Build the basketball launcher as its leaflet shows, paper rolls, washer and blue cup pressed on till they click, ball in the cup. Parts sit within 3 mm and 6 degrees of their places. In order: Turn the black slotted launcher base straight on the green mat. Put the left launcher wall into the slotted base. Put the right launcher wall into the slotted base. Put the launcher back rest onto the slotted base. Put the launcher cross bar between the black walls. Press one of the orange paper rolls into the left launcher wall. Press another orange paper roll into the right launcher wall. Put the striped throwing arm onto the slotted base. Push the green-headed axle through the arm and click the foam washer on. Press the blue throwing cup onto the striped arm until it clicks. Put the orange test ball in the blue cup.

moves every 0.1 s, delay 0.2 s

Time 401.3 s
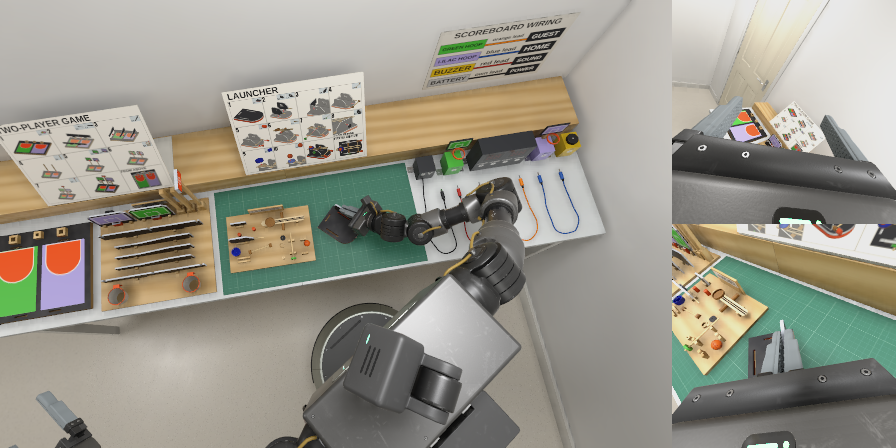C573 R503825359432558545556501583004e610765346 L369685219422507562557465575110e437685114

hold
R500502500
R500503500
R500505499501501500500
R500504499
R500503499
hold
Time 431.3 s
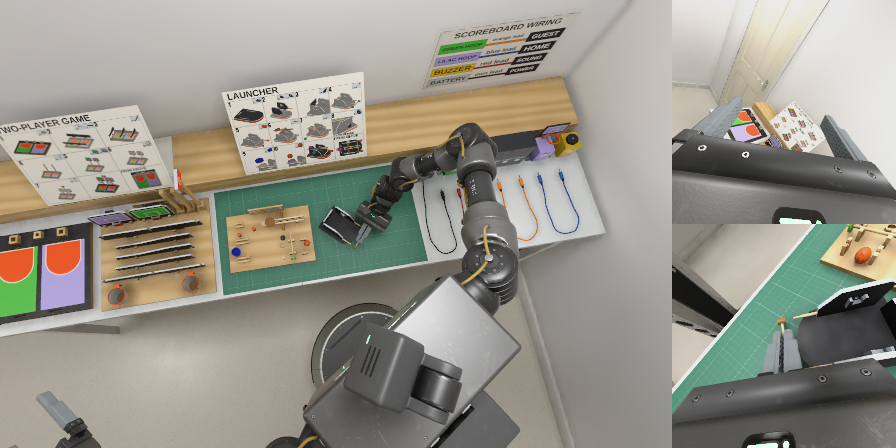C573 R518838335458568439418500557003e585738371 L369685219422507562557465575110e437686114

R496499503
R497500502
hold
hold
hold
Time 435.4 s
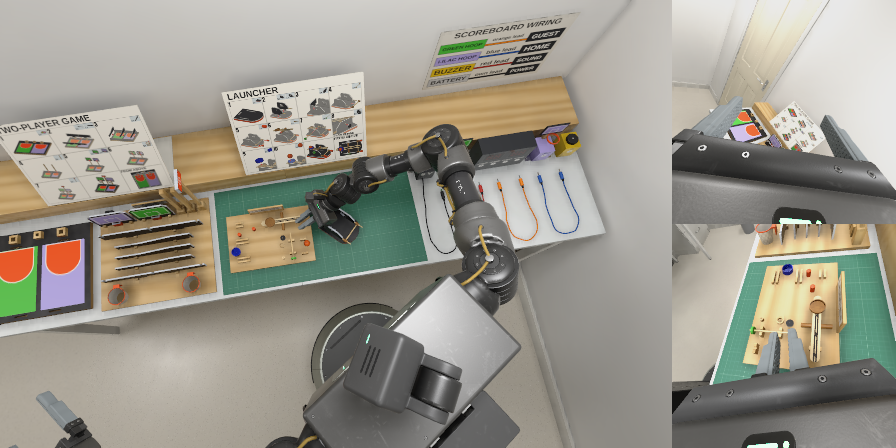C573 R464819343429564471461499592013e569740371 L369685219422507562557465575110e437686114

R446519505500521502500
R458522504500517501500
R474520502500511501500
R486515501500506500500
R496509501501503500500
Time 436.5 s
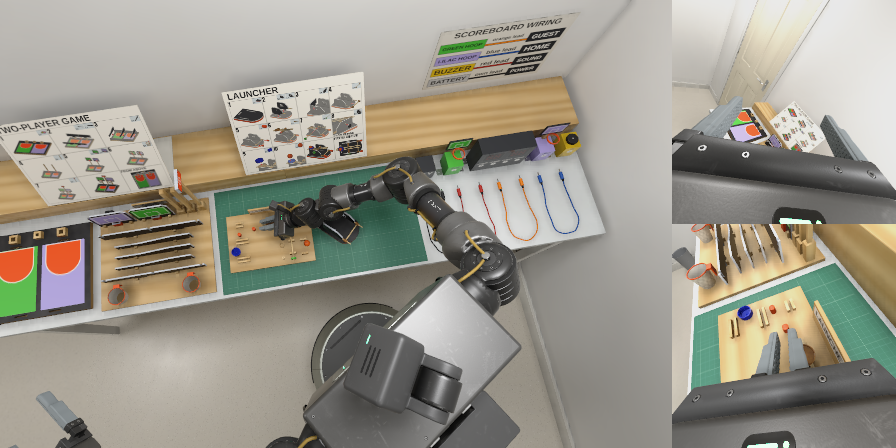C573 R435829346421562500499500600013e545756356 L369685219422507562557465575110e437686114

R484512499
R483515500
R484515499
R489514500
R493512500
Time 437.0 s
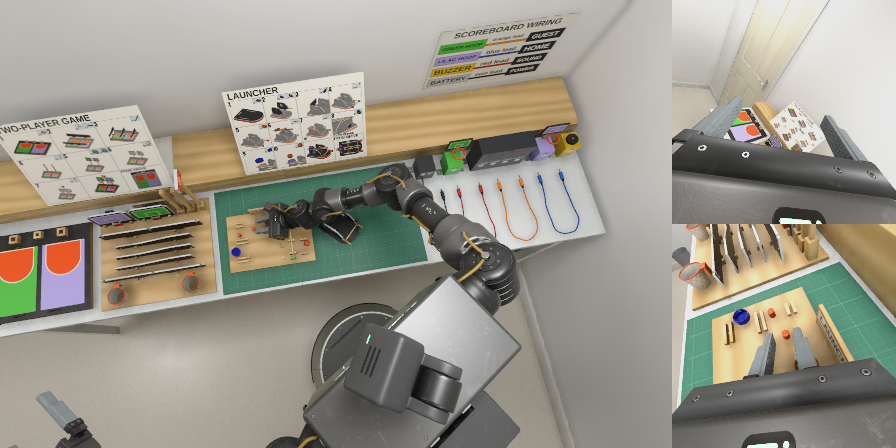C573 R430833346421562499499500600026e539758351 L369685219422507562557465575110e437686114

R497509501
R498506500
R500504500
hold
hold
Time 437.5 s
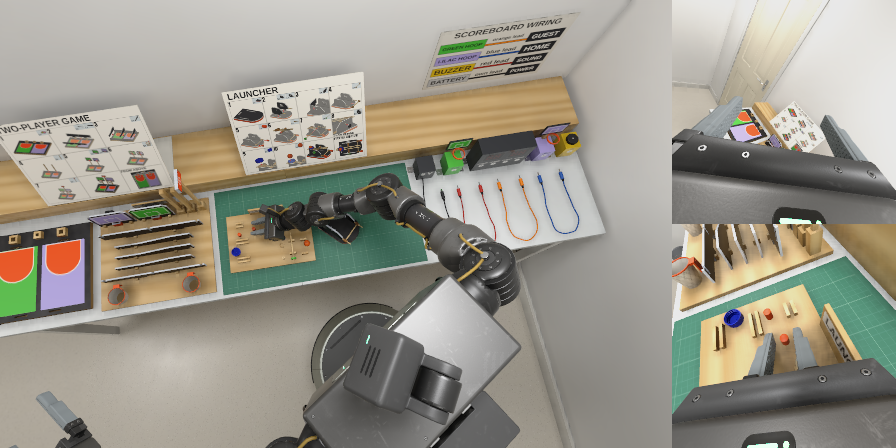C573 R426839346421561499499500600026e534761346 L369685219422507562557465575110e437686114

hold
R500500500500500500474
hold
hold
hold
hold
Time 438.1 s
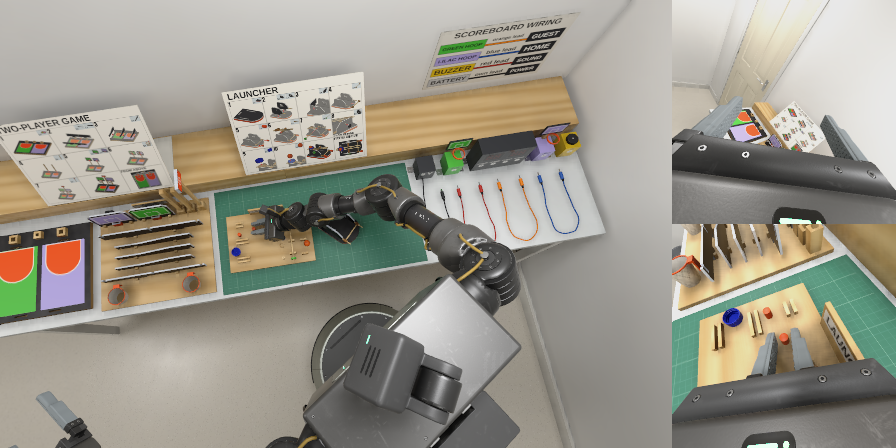C573 R426839346421562499499500600013e533761346 L369685219422507562557465575110e437686114

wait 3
R500496500 L498504506499501499460
R501490500499500500500 L494509513498503499460
R504479501497503500500 L488519525497505497460
R509470501493507501500 L484528536495507496460
R517462501487514501500 L481538548493510495460
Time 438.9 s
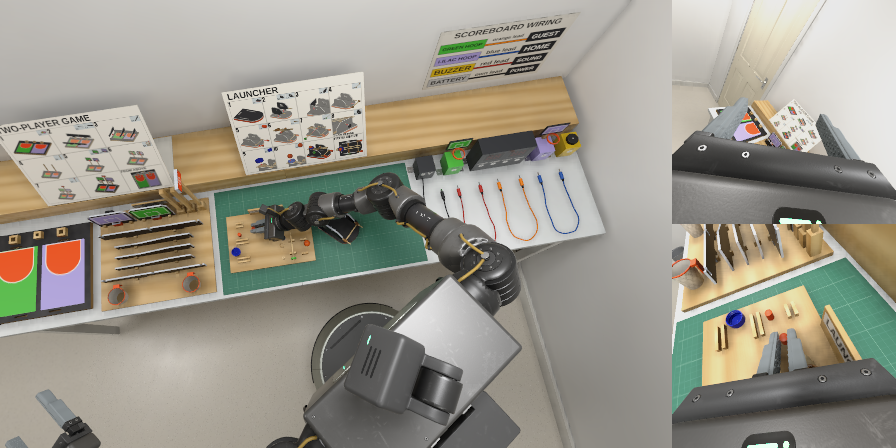C573 R427837345421562499499500600011e534760347 L367688222424509564558466574089e434686115

R527460501480521501500 L482544555492512495460
R537464500473528502500 L486547559492512495461
R544473500468533503500e552508511 L492547559492512496500
R549484499465537503500 L498549560491512496500
R550491500463539502500 L502549559491513496500
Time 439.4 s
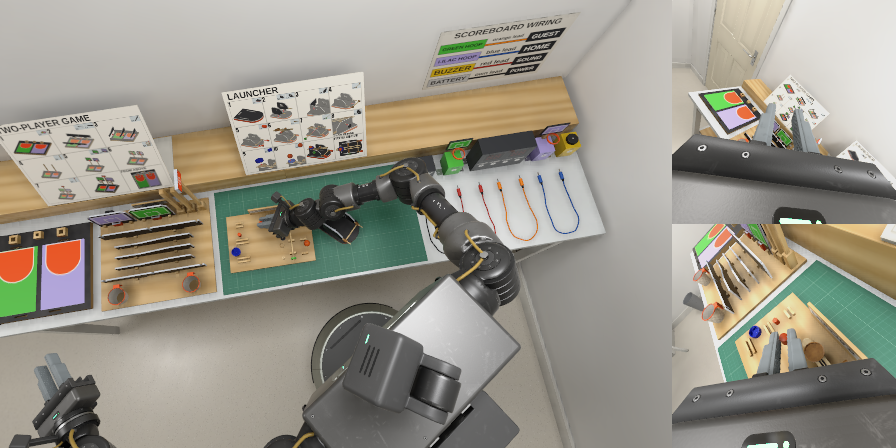C573 R438820346421561506529529591011e549758357 L359706246436522574567469567017e414694129

R552496499462540502500 L507550559491513497500
R552497500463540502500 L510550558492513497500
R553498499463540503500 L516551558492513498500
R552498499463540504500 L520549556492513498500e480527550
R552500499464541505500 L525548555492514499500
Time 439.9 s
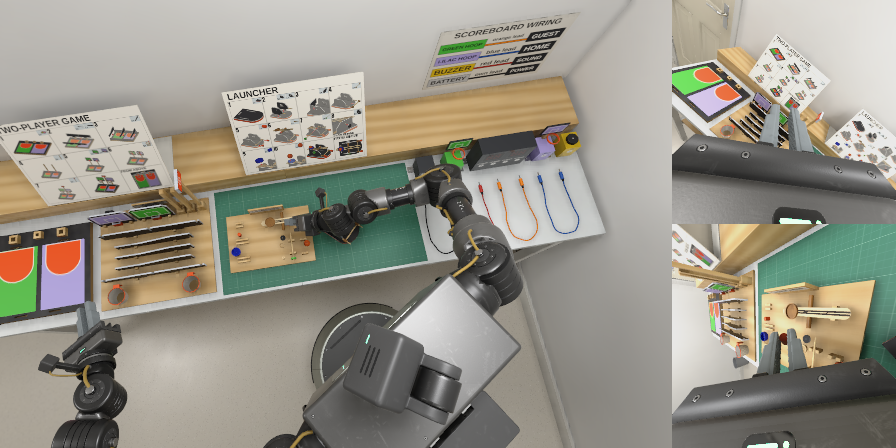C573 R462816345426565518567568529011e573764356 L361730273454536581579474556014e396709151

R552501499466541507500 L528546553492514499500
R552503499468542509500 L533547551492514500500
R552504499469543511500 L536546550493514500500
R552505499469544511500e547504477 L541546549493514500500
R552506499470544512500e544501477 L543544547493514501500
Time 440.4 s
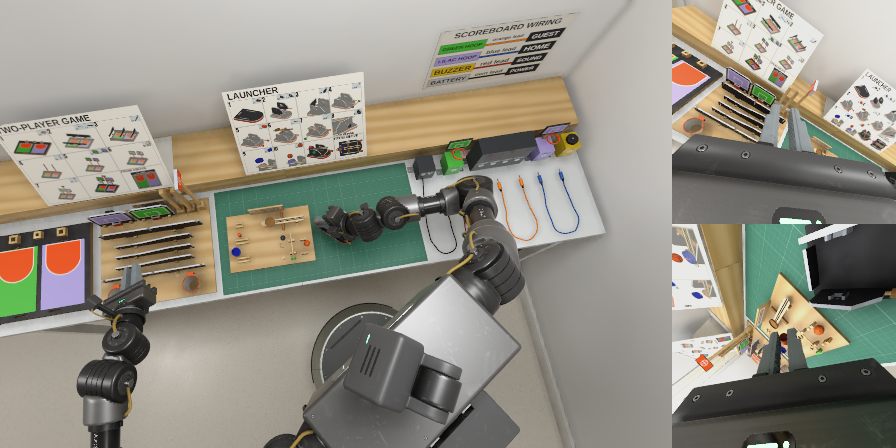C573 R486816345433570526550568446011e595768349 L374752299474548584589479540014e389722175

R552507499471544511500e542498478 L547543545493515501500
R552509499471543511500 L549542543494515502500
R547514499473540510500 L551540540495515502500
R544522499475537510500 L554539538495515502500
R535530499480530508500 L557537536495515502500
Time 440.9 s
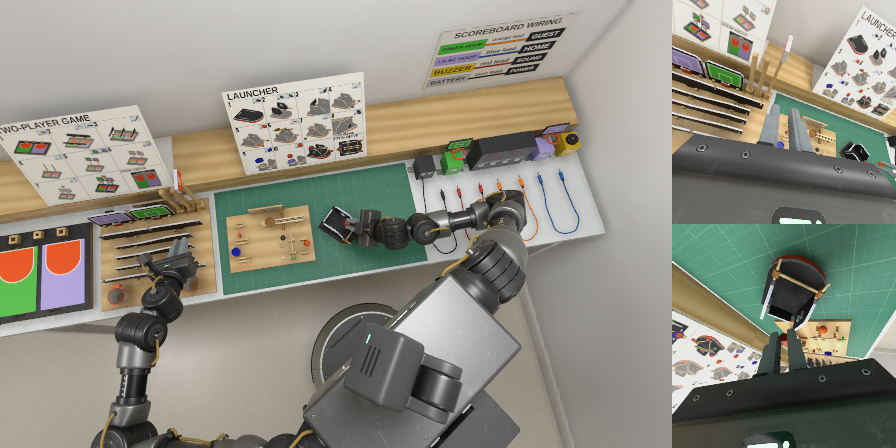C573 R510819345443574536484533407011e616768339 L395773320493556582597484519014e390734198

R528537499485523506500 L559536534495515502500
R519537499490516504500 L562534531496516503500
R512533499493510502500 L563531529496516503500
R505524499 L566530526497516503500
R501515500 L567528525497516504500
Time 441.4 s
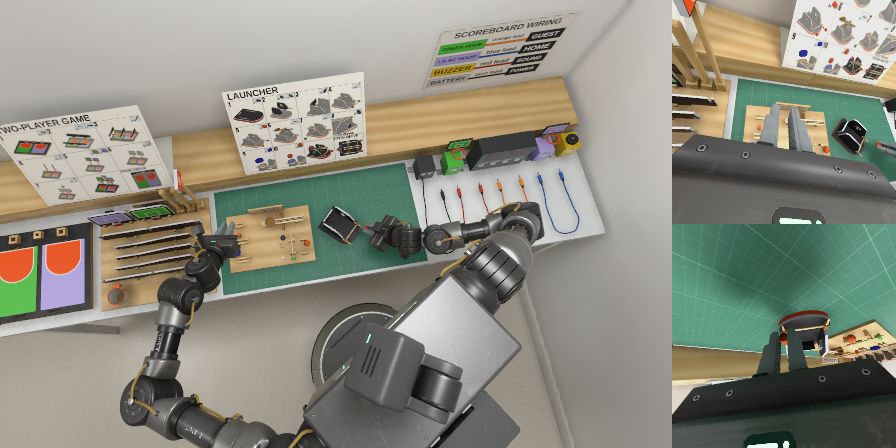C573 R524834344450578537445504417011e626768330 L423790337511562577599488495014e397743220

R500508500500500500500 L568527522498517504500
L570524520498517504500
L571523517498517504500
L572520515499517504500
L572520513500517504500
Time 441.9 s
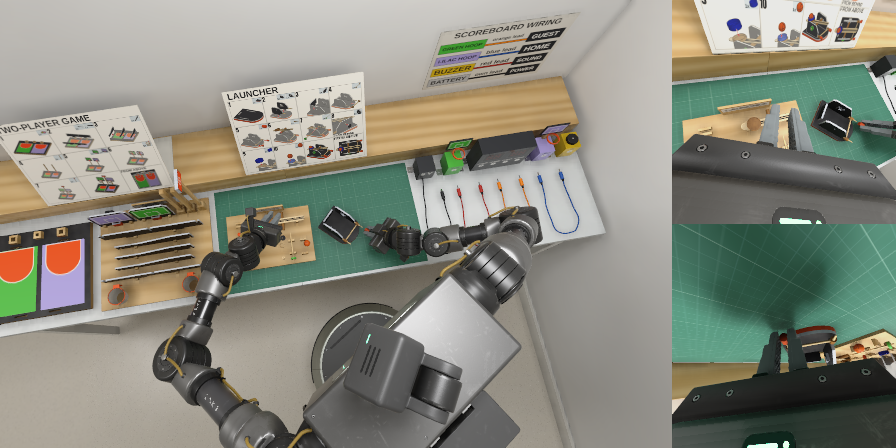C573 R525839344450579537443502418011e625770328 L455803348527567569595493469014e409749240

L568520511500516504500
L558525511500513504500
L545529511500510503500
L529534510
L516533509
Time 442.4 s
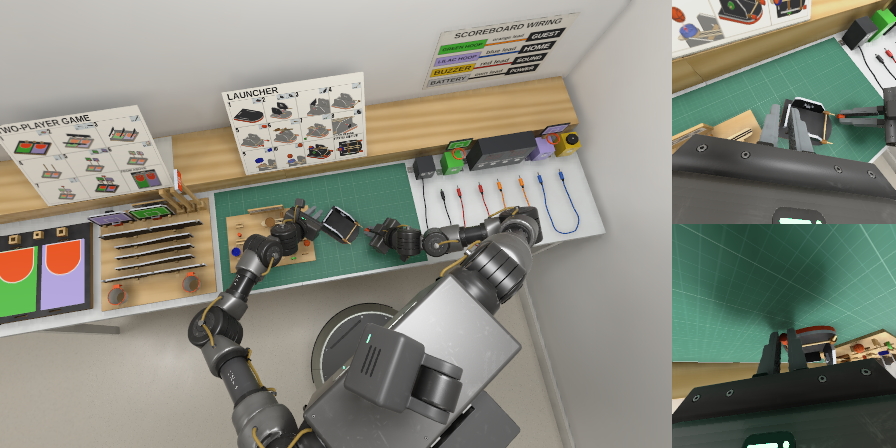C573 R525839344450579537443502418011e625770328 L486814354539569561585499447014e426753257

L507527506
L503517504501500500500
L501508502
hold
hold
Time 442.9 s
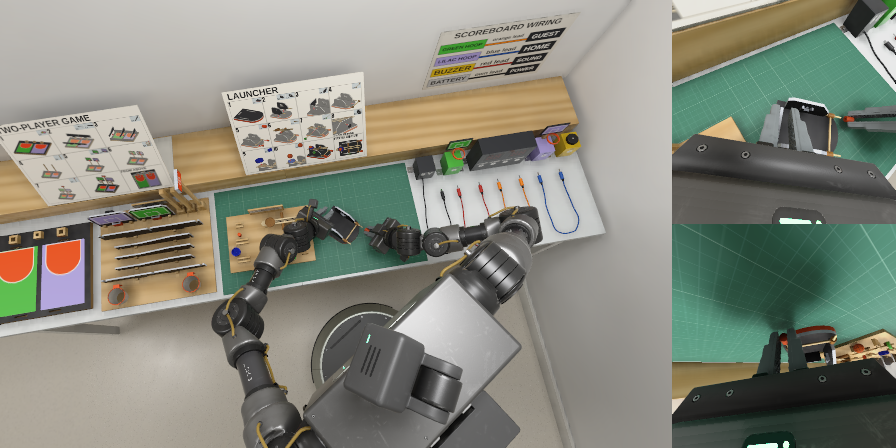C573 R525839344450579537443502418011e625770328 L492826358541569560583500444014e438757262

hold
L500503501
L501507503
L503512504
L504516505
L503517504
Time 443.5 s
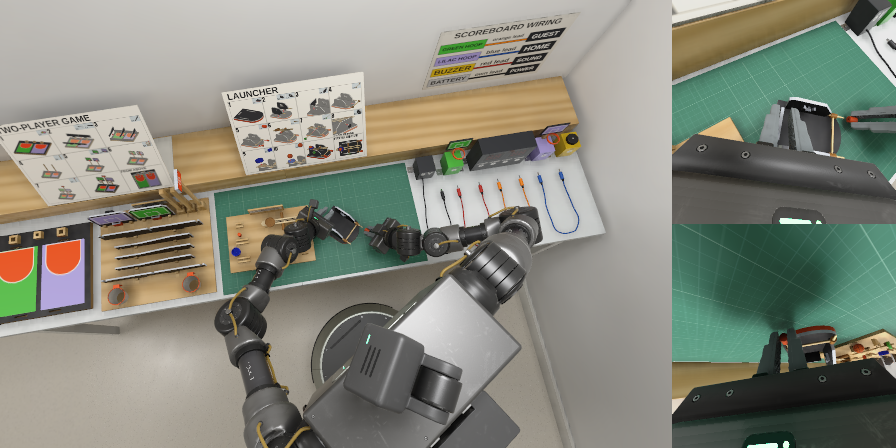C573 R525839344450579537443502418011e625770328 L492828358541569560583500444014e440758263

L502516502500501501500
L500511501
L500507500500500500500
hold
hold
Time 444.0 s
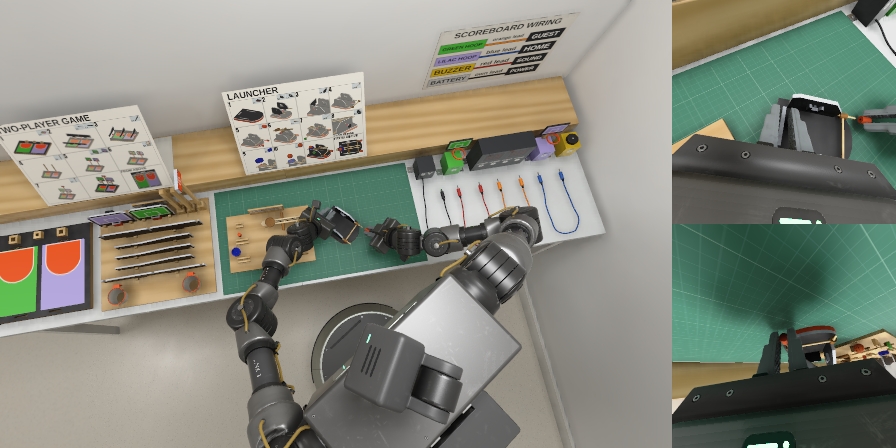C573 R525839344450579537443502418011e625770328 L494835360541569559582501443014e446760265

L500500500
hold
hold
L500500500500500500486
hold
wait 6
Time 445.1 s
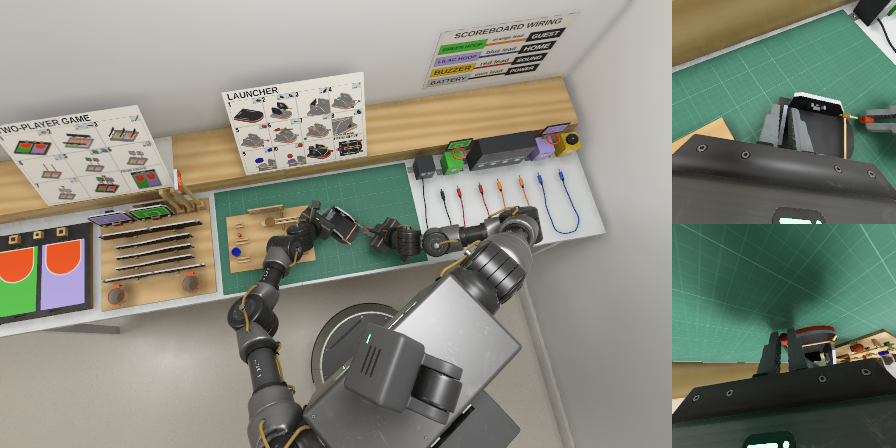C573 R525839344450579537443502418011e625770328 L493836360540569560582500443008e447760265

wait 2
R498499501499500500500
R497499502498499500500
R495499504498499501500
R495500504498499501500
hold
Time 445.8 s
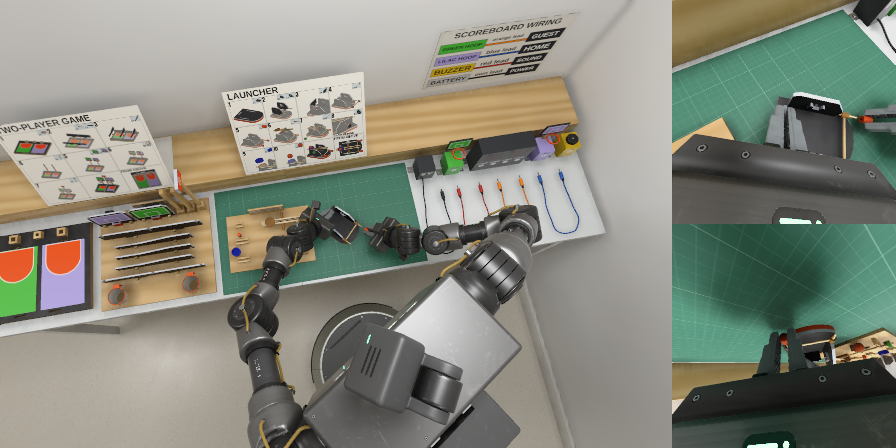C573 R524839345450579535443501418011e625770329 L493836360540569560582500443004e447760265

hold
R500499500500499500500
hold
hold
hold
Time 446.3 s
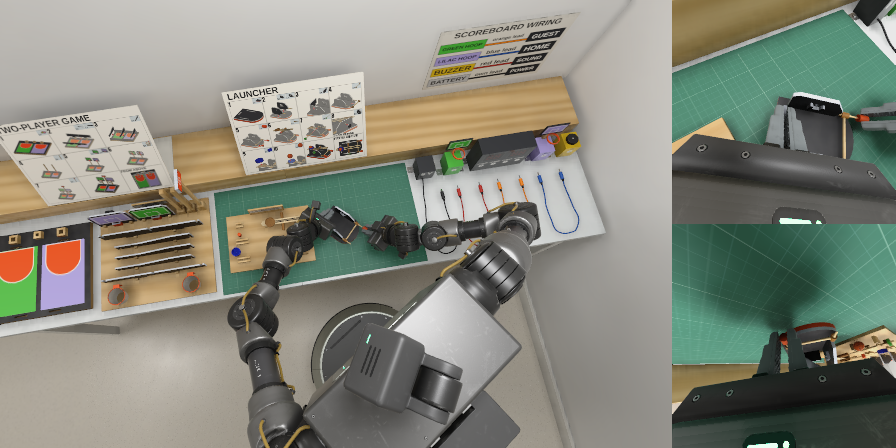C573 R523839345449579534444500417011e624769331 L494836360541569560582500443004e447760265

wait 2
R498499500
R497499501
R496499502
R496500503
R495500503
R495500503
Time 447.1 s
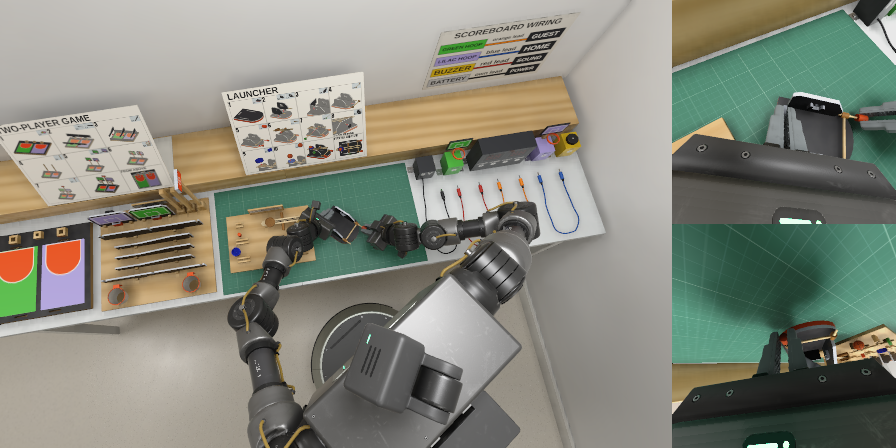C573 R522839346449579534444500417011e624769331 L493836360540569560582500443004e447760265

R494500503
R494500503
R495500503
R495500503
R496500503
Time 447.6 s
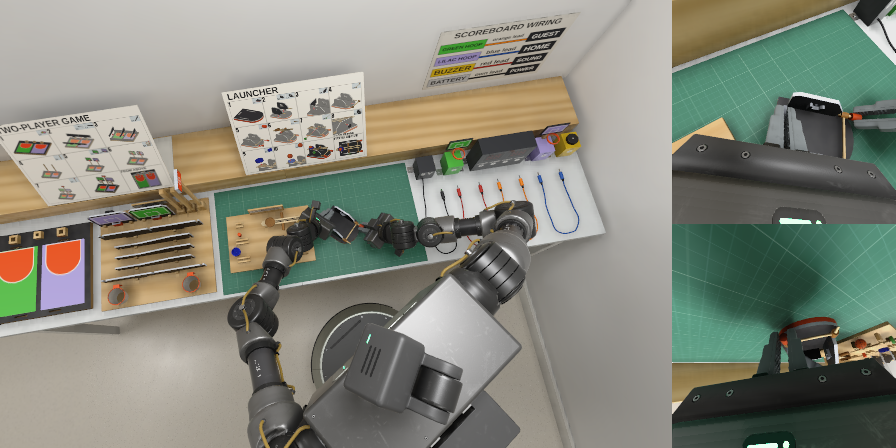C573 R520839347449579534444500417011e621770332 L493836360540569560583501444004e447760265

hold
R498500501
R499500500
R501500499
R503500498
R504500497
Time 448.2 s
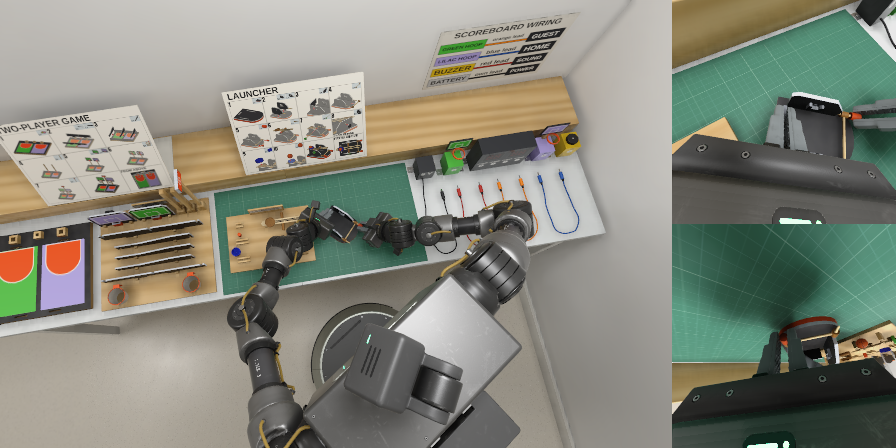C573 R519839348449579534444500417011e621770332 L493836360540570560583501444004e447760265

R504500497
hold
hold
R501500499
hold
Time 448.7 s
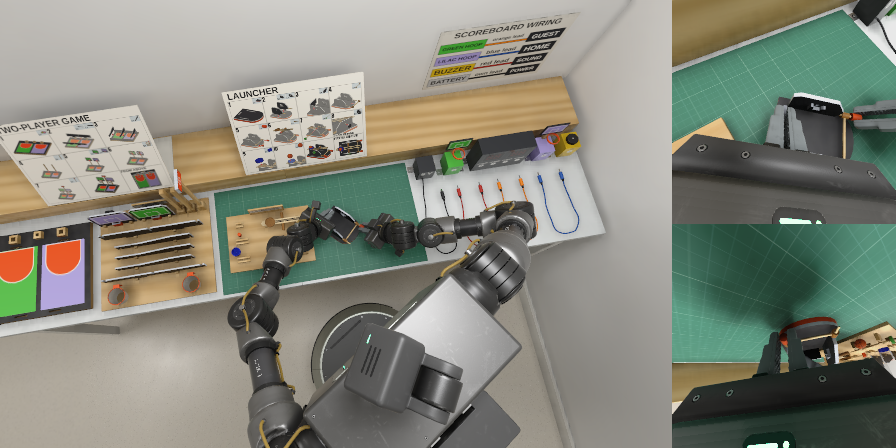C573 R521839347449579534444499417011e622770332 L494836360541569559582500443004e447760265

hold
R501500500500500500513 L499500500500500501510
hold
hold
hold
hold
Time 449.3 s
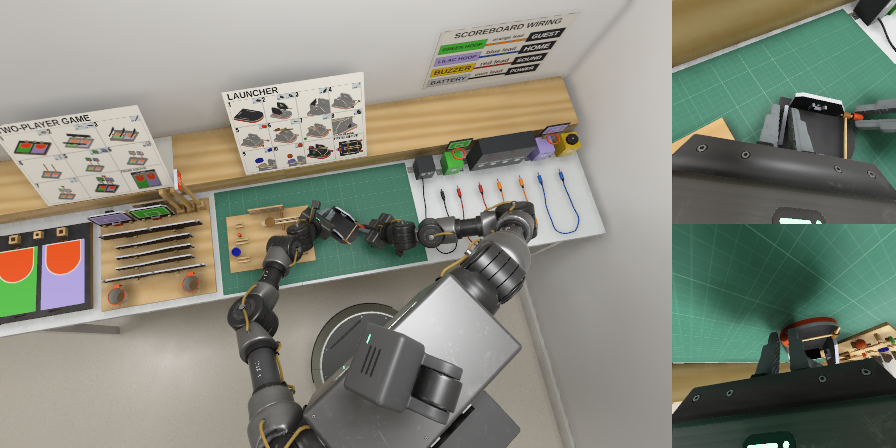C573 R521839347449579534444499417021e622770332 L493836360540570559582501443014e447760265

hold
R500496499 L501494499
R500491498e501495506 L500487498
R498480497503497498503 L496476494
R492470496506493496500 L492469486500499499500
R480463495512486493500 L485467472501498499500
R468463494517479490500 L478471458502498499500
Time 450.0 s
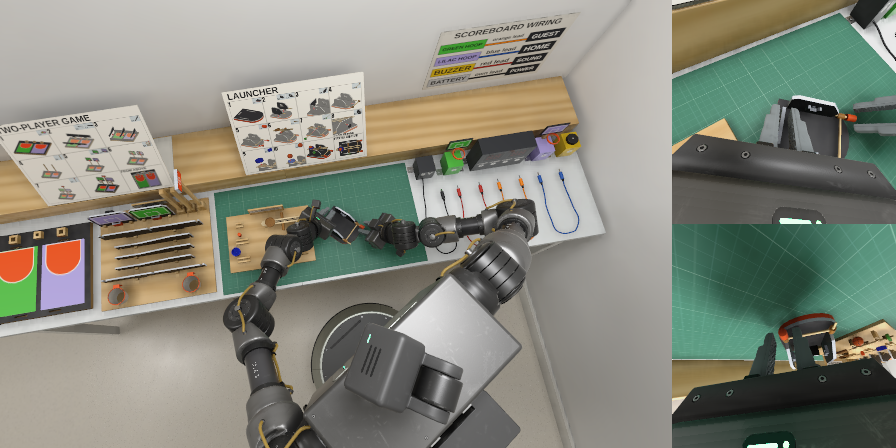C573 R521836347449579534445501416024e623768333 L493831359540570559582501443014e443759264

R454470493523471486500 L470478446502497499500
R444478494528466483500 L466485438502497498500
R437487493531462481500 L464492433502497498500
R435492493532460480500 L464493432502497498500
R436494494532460480500 L465494432502497498500
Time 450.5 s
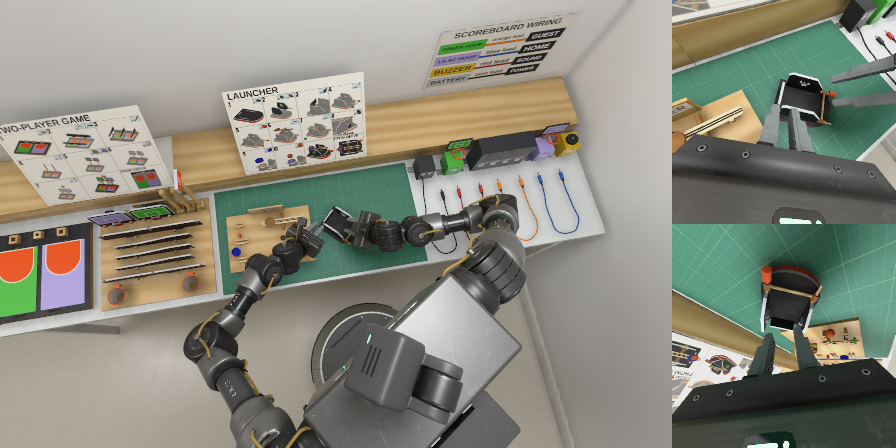C573 R505821344449577539481534408027e609773338 L483819340538568563585501447014e420758245

R436495494533460480500 L465493432502497498500
R436496494533461479500 L464493432503497498500
R435498493533462477500 L464492432503497498500
R435501492533463476500 L467493437502497498500
R437503491533464475500 L473494446502497498500
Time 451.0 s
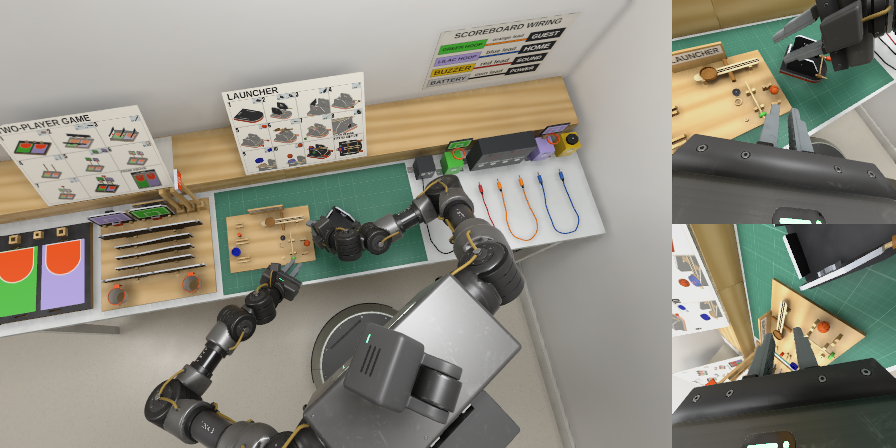C573 R475818341447572545549570447027e572770351 L466815308536564567588501452014e403757211

R438504492533465475500 L480496462
R437505493533465474500 L487498475
R438506494532466475500 L493499489500499500500
R440509494531468476500
R449512494526472480500
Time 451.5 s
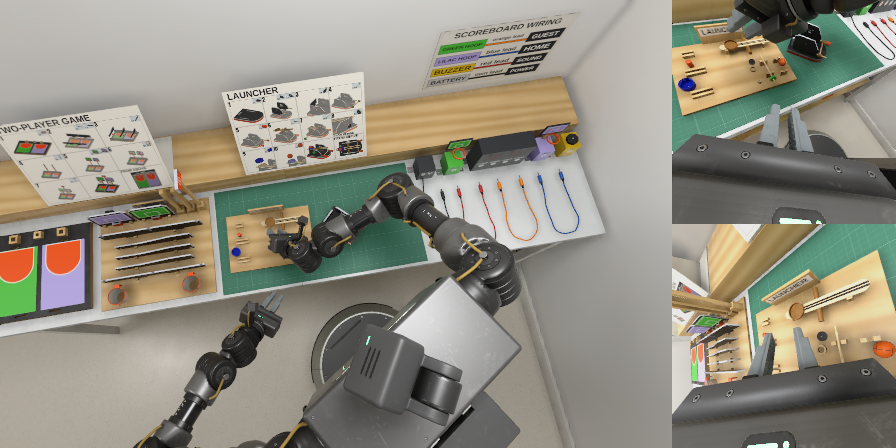C573 R444820338446566552584549524027e538762347 L454812285535562570589500455014e398750185

R460515494521478484500
R474515496514485489500
R486512498507492494500
R495507500502497497500
R499503500500499499500
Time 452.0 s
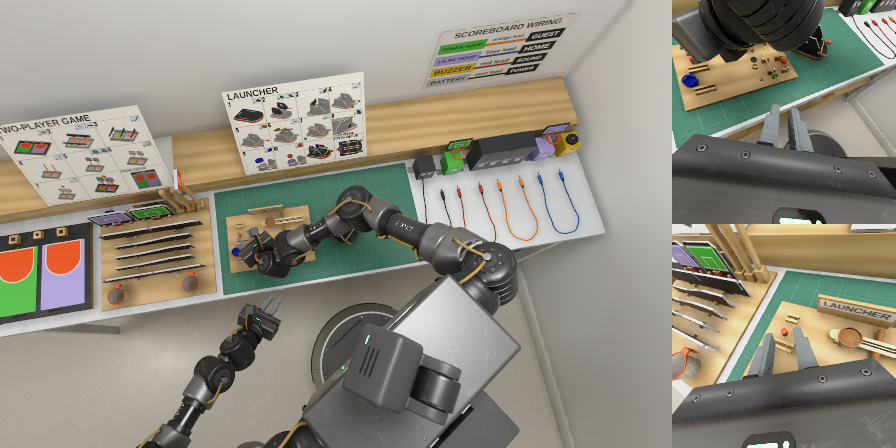C573 R422825335444561556572503569027e513753334 L453813284535562571590500456014e398750183

hold
hold
hold
R498502501
R496505504
R492509508
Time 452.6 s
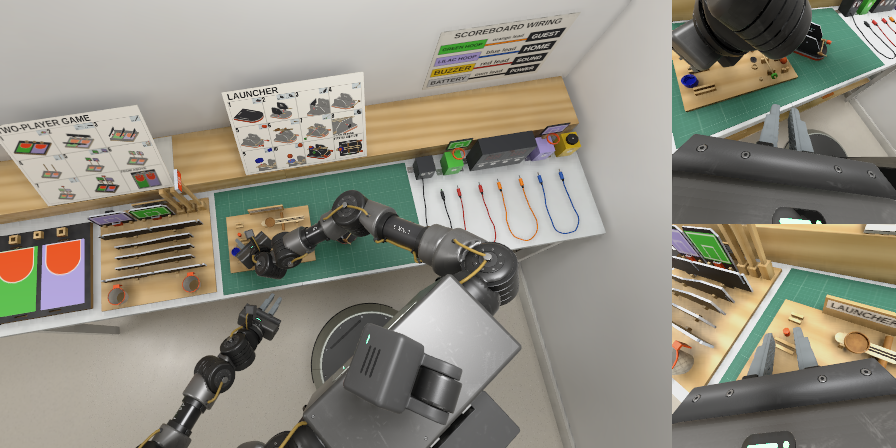C573 R420827335444562555570500571027e511753332 L453812284535562571590500456014e398750183

R488513511
R488515512
R489515510
R493514508
R495512504
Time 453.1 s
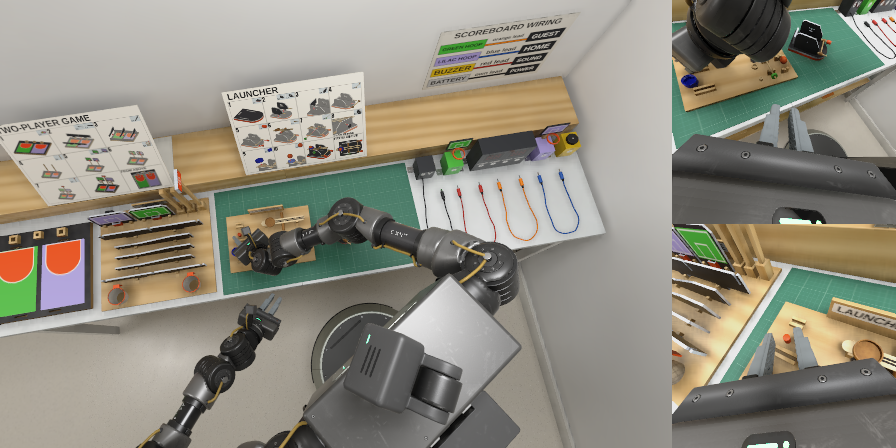C573 R416832339444562555570500571027e508754326 L453812284535562571590500456014e398750183

R498509502
R499506501
hold
hold
R500500500
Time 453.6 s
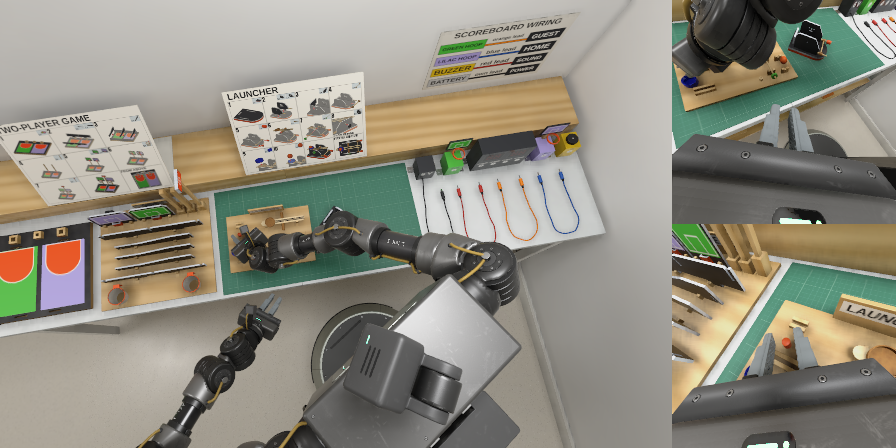C573 R414837342444562555570500571027e506756319 L453812284535562571590500456014e398750183

hold
hold
R500500500500500500473
hold
hold
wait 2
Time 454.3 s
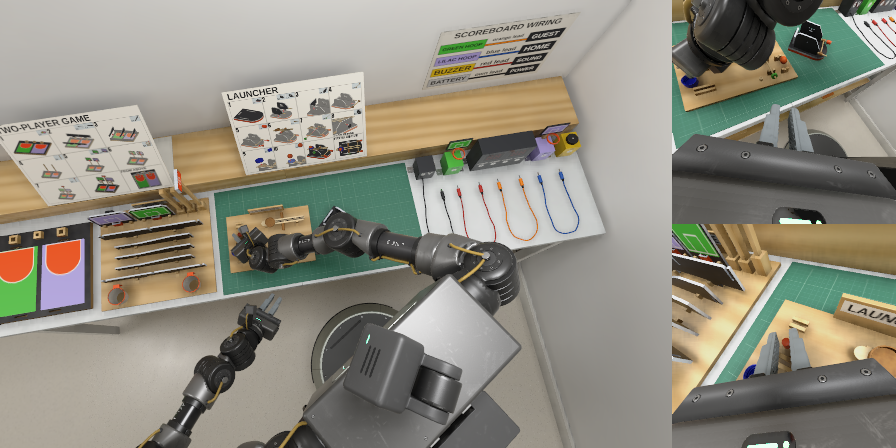C573 R413837342444562555570500571011e506757318 L453812284535562571590500456014e398750183

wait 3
Re505504501
Re509510501
Re512515499
R500500500500500501500e513517496
Re513518492
Re511517489
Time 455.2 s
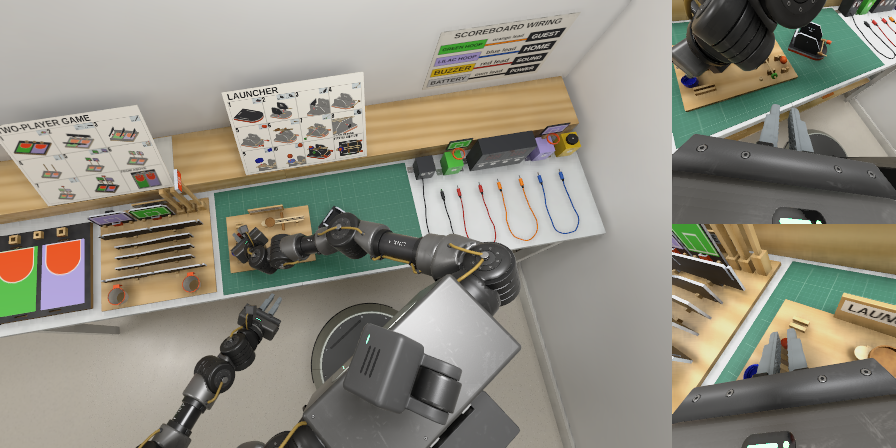C573 R413837342444562555570500571011e508760318 L453813284535562571590500456014e398750183

Re509516486
Re507515483
Re506513481
R501498500e505510485
R501494500e505506494
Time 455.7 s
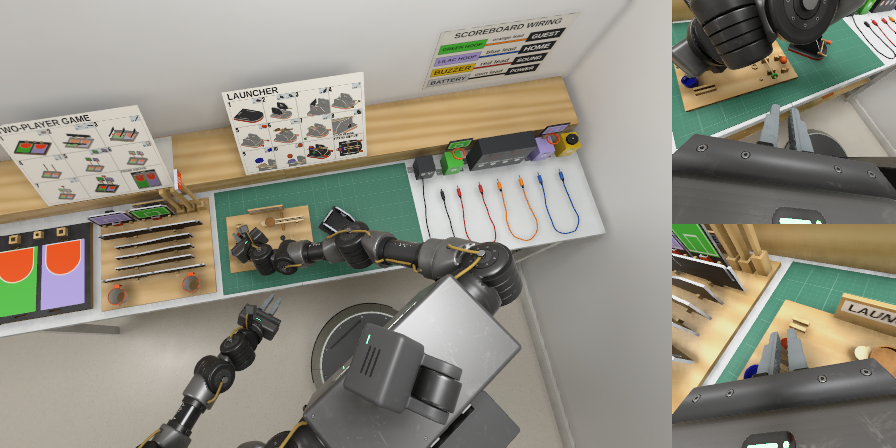C573 R413838342444562555570501571011e513767313 L453812284535562571590500456014e398750183

R502487499500501501500e509505507
R505476500498503502500e516507517
R513468499494506505500
R523462498488512509500
R536464496482519514500
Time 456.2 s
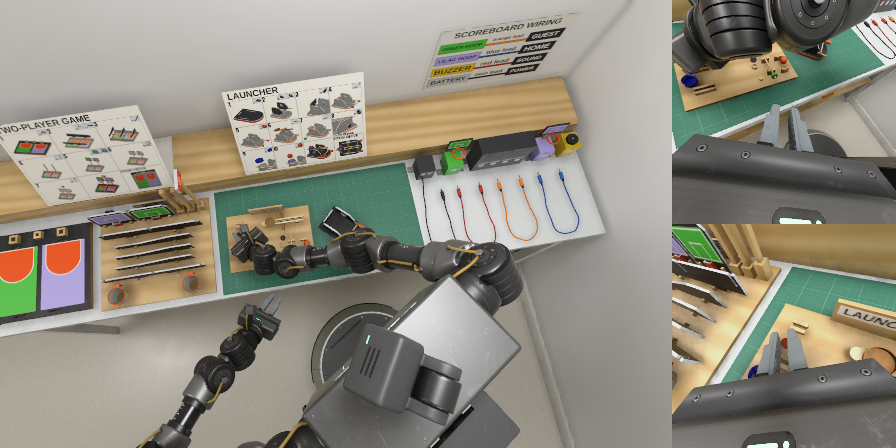C573 R414833341444561555571502570011e517771313 L453813284535562571590500456014e398750183

R547471494476525518500
R555481493472529521500
R559489492469532523500
R561494492468534525500e549526486 L502500502
R563496492468535525500e550524480 L504501507
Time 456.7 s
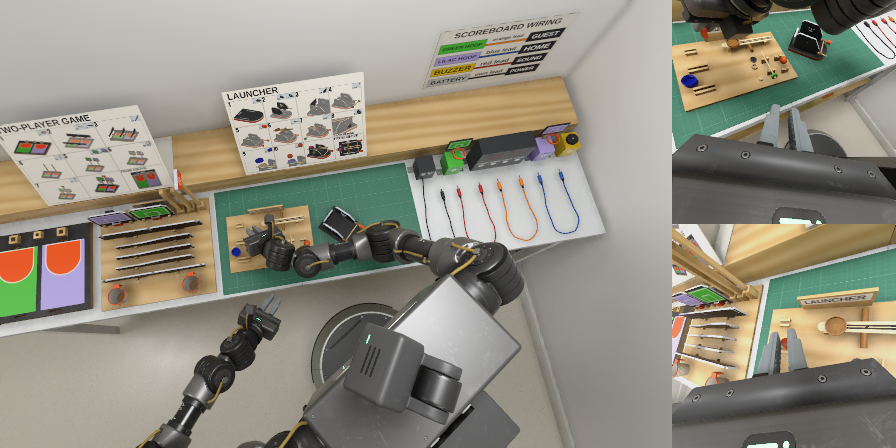C573 R431818339446566552584537540011e536781320 L453812284535562571590500456014e398750183

R563497492468536525500 L509502517500501500500
R563498492468536523500 L516504530499502501500
R563502492467537523500 L523505543499503501500e506514552
R563504493468538522500 L528506552498503501500
R563506494469539520500 L530507557498503501500
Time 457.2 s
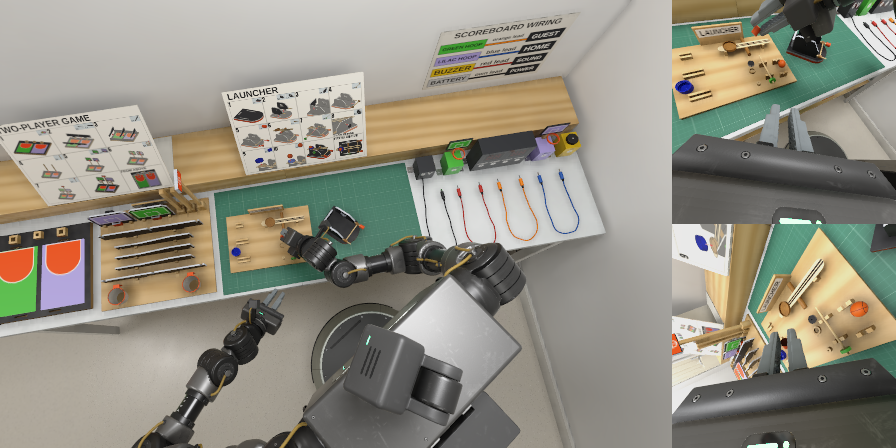C573 R460815335446570547563570467011e560791311 L456813290535562570589500455014e399752190

R564506492469539519500 L532508559497503501500
R561508492470538518500 L531507558498503502500
R558509492471536518500e560497471 L529505556498503502500
R551510494474533516500e565492472 L528505551498503502500
R544514495478527514500e566486478 L525505547498502501500
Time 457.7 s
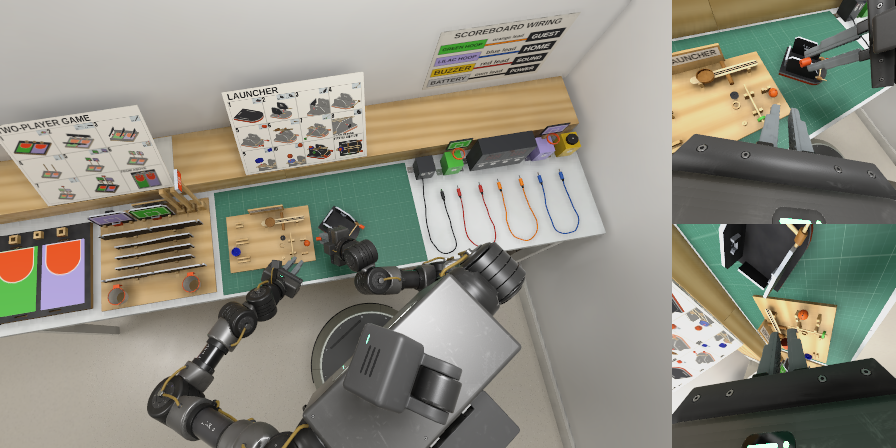C573 R490817332449575541503550413011e582796295 L470817316538565566587500450014e406759220

R536517495482523512500e560483484 L524505544498502501500
R530523493485519510500e552483493 L523505544498502501500
R525531493487516509500e541484501 L525507548499503501500
R521537495489512507500e531487505 L525511548499503501500
R515537497492508505500 L523514543499502501500
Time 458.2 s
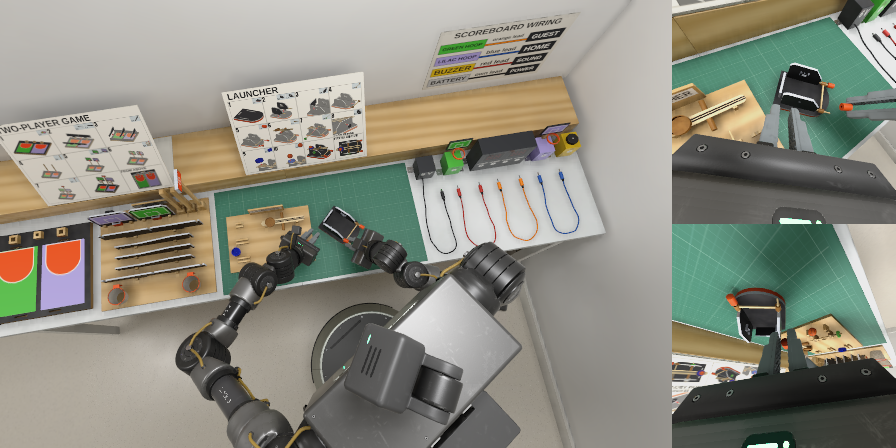C573 R510824330450578538455514412011e609791286 L482819339539568562584500446014e420759245

R508530499495505503500 L517514533499501501500
R503521499 L510514519499501501500
R501512499 L504510509
R500505499500500500500
hold
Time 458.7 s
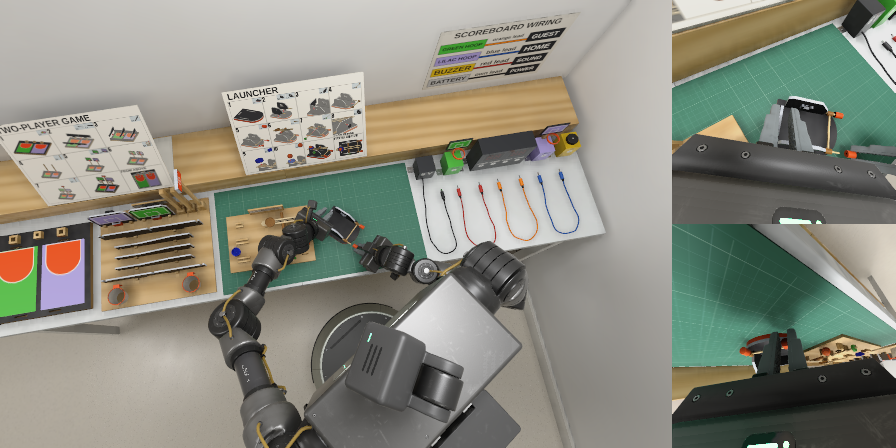C573 R516839328449578535444500417011e618787286 L492825357541569560582500443014e437757262

L500500500
hold
hold
L501502501
L502506502
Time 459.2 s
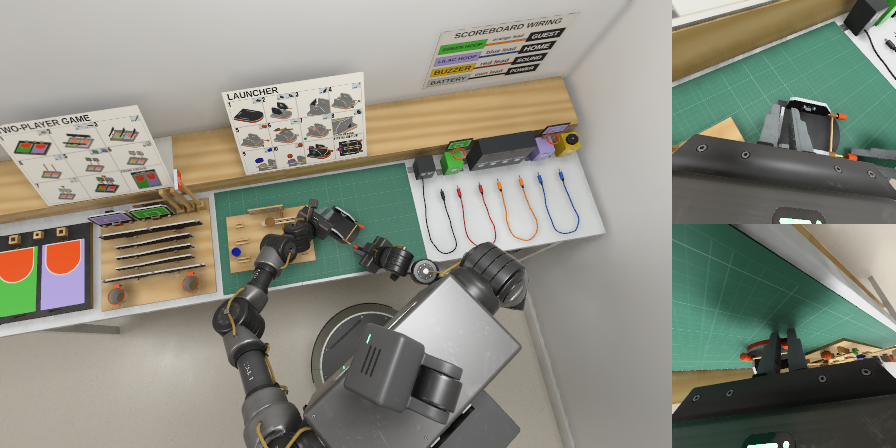C573 R516841328449578535444500417011e618787286 L492827358541569559582500443014e439757263

L504511503
L504515505
L504516504
L503516502
L501512501
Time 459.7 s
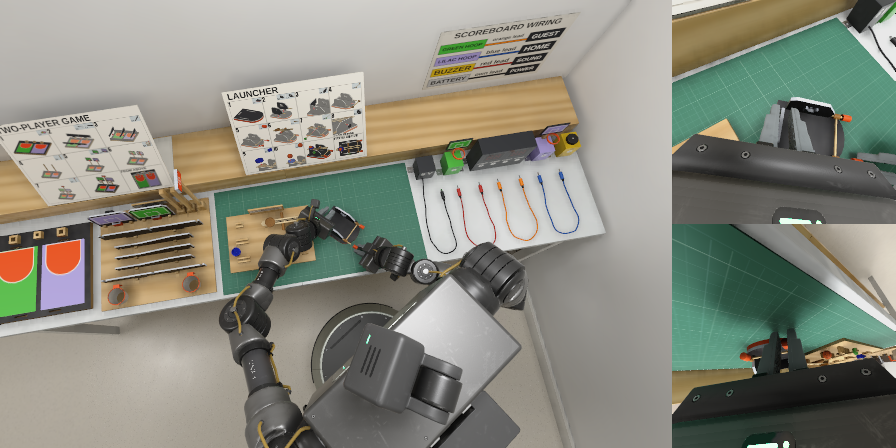C573 R516841328449578535444500417011e618787286 L494831359541569559582500443014e442758264

L500508500
L499504500
hold
hold
hold
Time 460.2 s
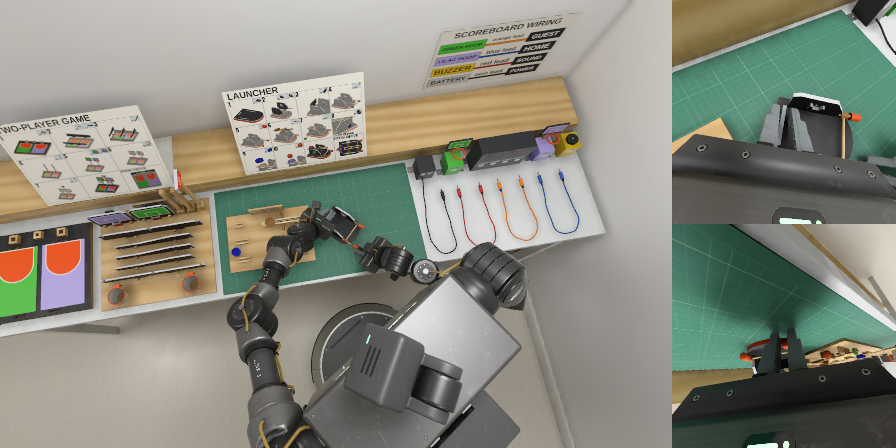C573 R516841328449578535444500417011e618787286 L494835360541569559582500443014e447760265

L500500500500500500486
hold
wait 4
R498499501
R496499502
R495499502499500500500
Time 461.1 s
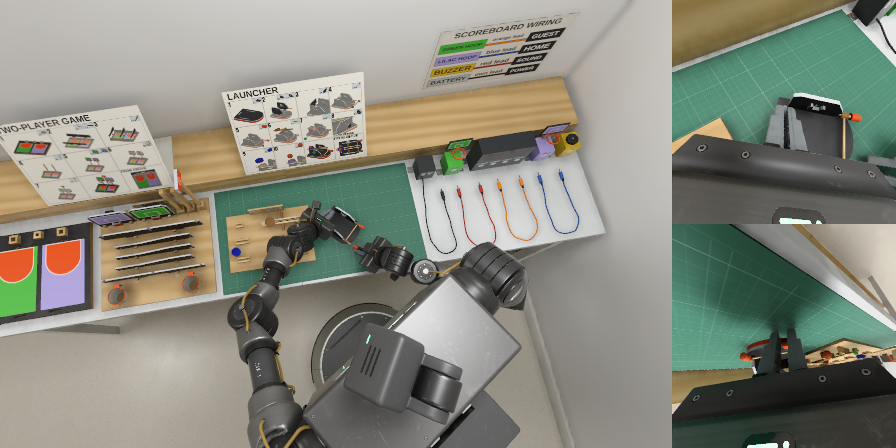C573 R516841328449578535444500417011e618787286 L494836360541569559582500443004e447760265

R496500502
hold
hold
hold
hold
